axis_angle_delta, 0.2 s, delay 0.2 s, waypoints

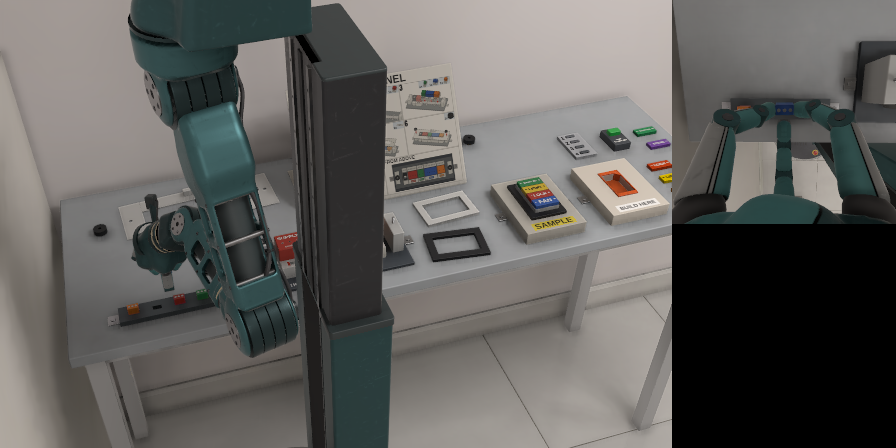R 161 -226 101, 0 -41 -91, -86 46 -21, 19, tips 0 -19 153, 18 10 152, -12 7 150. Base. Camera 169 964 1159, -22 -74 -64, -95 30 -2

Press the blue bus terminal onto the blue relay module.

position: 0.0 0.0 0.0; rotation: 1.00 0.08 0.04 0.5; gripper: 0.4; thumb: 0.0 0.5 -0.2; index: -0.6 -0.4 -0.3; middle: 0.1 -0.1 0.0
base: -2.9 0.0 0.0
